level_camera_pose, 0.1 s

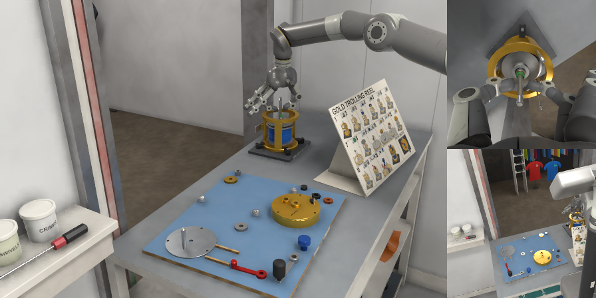R 192 558 1568, -3 99 10, -98 0 -21, 22, tips 0 -24 158, 30 124 157, 0 21 160, -30 124 158. Base. Camera 1522, -2 41 91, 100 4 0
R548639642497599510402500479022t500500500i500500500m500500500r500500500 B500500500

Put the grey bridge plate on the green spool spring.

R548628641498599510402500480022m500501500r500501499
